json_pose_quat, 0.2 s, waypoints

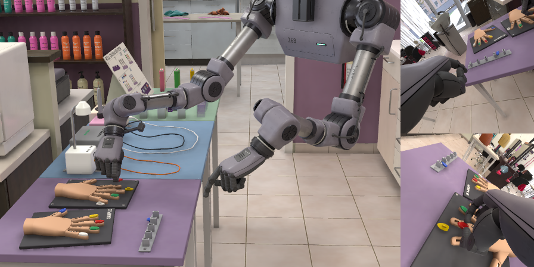R 664 -249 45, 1 1 -100, 74 67 1, 2, tips 15 32 109, 22 55 110, 5 44 65, -12 42 58, -28 39 52. L 597 212 124, 5 -12 -99, -91 41 -9, 0, tips 27 -83 88, 26 -110 121, 5 -41 64, -11 -37 59, -27 -37 55. Base. Camera 1539 1281 739, -59 -75 -30, -78 63 -2
{"right": {"position": [0.664, -0.249, 0.045], "rotation": [0.003, 0.405, 0.914, 0.005], "gripper": 0.002, "thumb": [0.015, 0.032, 0.109], "index": [0.022, 0.055, 0.110], "middle": [0.005, 0.044, 0.065], "ring": [-0.012, 0.042, 0.058], "little": [-0.028, 0.039, 0.052]}, "left": {"position": [0.597, 0.212, 0.124], "rotation": [0.011, 0.539, -0.840, 0.062], "gripper": 0.000, "thumb": [0.027, -0.083, 0.088], "index": [0.026, -0.110, 0.121], "middle": [0.005, -0.041, 0.064], "ring": [-0.011, -0.037, 0.059], "little": [-0.027, -0.037, 0.055]}, "base": [0.000, 0.000, 0.000]}

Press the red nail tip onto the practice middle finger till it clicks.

{"right": {"position": [0.664, -0.245, 0.045], "rotation": [0.003, 0.408, 0.913, 0.006], "gripper": 0.000, "thumb": [0.016, 0.038, 0.106], "index": [0.022, 0.050, 0.107], "ring": [-0.012, 0.042, 0.057], "little": [-0.027, 0.039, 0.053]}, "left": {"position": [0.597, 0.211, 0.124], "rotation": [0.011, 0.537, -0.841, 0.064], "index": [0.027, -0.111, 0.121], "middle": [0.005, -0.040, 0.064], "ring": [-0.011, -0.037, 0.060], "little": [-0.026, -0.036, 0.056]}, "base": [0.000, -0.002, 0.000]}
